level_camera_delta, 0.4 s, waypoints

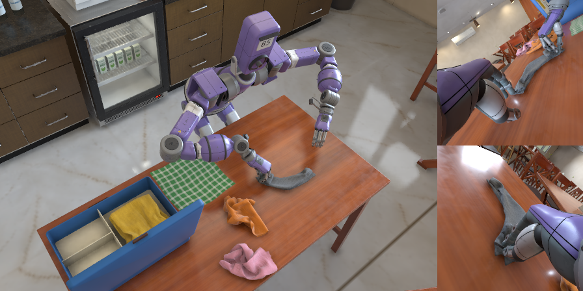R 249 1469 1054, 8 100 -3, 92 -9 -37, 0, tips 15 38 125, 22 50 126, 4 50 126, -13 47 122. L 504 1411 1215, -13 90 -41, 27 43 86, 30, tips 15 -24 125, 21 -69 126, 4 -69 125, -13 -69 122. Base. Camera 1486, 3 77 64, 100 -3 0

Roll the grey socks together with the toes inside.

R500499499500500500501t502515495i499492497m500496498r500500500 L500501500500500500501t500500500i500500500m500500500r500501500 B500500500
